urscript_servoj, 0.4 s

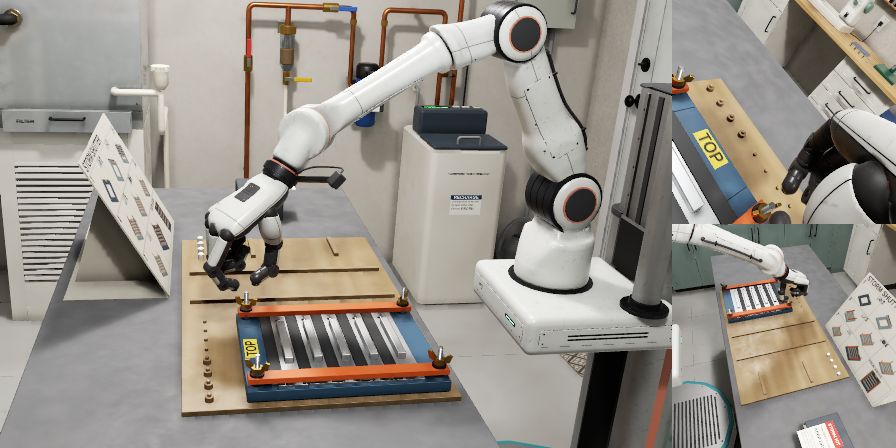R joints -7 21 100 19 30 -47, 703 141 83, 0 0 -100, 90 43 0, 9, tips 25 45 155, 25 89 157, 9 62 105, -14 57 94, -31 56 85. Torso joints 475. Base. Camera 796 1361 645, -19 -92 -34, -98 18 5
servoj([-0.1178, 0.3620, 1.7490, 0.3364, 0.5236, -0.8270])
rq_move(238)
set_thumb([0.025, 0.045, 0.155])
set_index([0.025, 0.089, 0.157])
set_middle([0.009, 0.062, 0.105])
set_ring([-0.014, 0.057, 0.094])
set_little([-0.031, 0.056, 0.085])
set_torso([0.475])
set_base([0.000, 0.000, 0.0000])

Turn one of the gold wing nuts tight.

servoj([-0.1035, 0.3935, 1.7330, 0.4359, 0.5616, -1.0235])
rq_move(240)
set_thumb([0.024, 0.046, 0.154])
set_index([0.025, 0.087, 0.156])
set_ring([-0.014, 0.057, 0.093])
set_little([-0.030, 0.056, 0.085])
set_base([0.000, 0.000, 0.0001])
